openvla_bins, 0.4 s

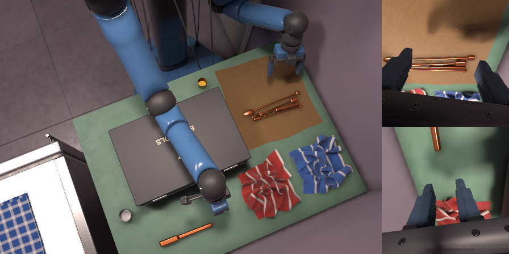R 84 258 1161, 12 47 87, -38 -79 48, 32. L 345 -208 1327, 4 55 83, 100 -9 2, 94. Base. Camera 1339, 0 -22 -97

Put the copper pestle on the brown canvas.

86 166 130 130 127 130 87 128 128 128 128 128 128 255 128 128 128
